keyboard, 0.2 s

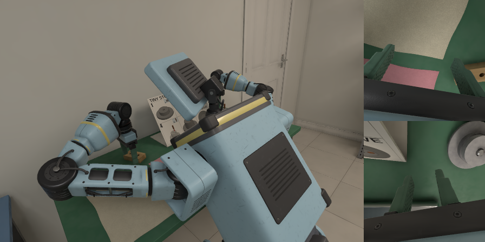R 206 476 1318, 1 100 1, 51 -1 86, 35. L -264 459 730, 0 100 0, -63 0 78, 91. Base. Camera 1395, -4 40 92, 100 9 0

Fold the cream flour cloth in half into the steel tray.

R> a25 s42 q7 z4 L> d2 f3 x4
